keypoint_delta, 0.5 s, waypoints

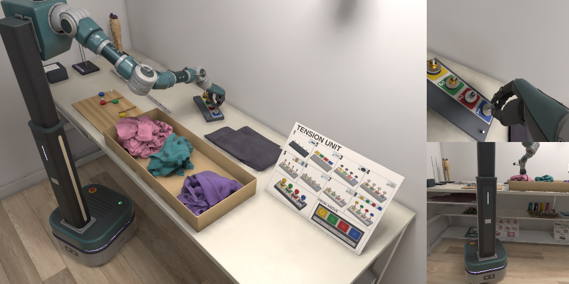R 13 946 1571, 0 100 0, 92 0 39, 2, tips 15 38 124, 25 59 126, 6 52 124, -10 43 56, -22 41 51. Base. Camera 1827, 0 60 80, 100 0 0

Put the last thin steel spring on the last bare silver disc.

R499512500505500502496500498t502510497i498492497m500498499r500499500l500500500 B500500500
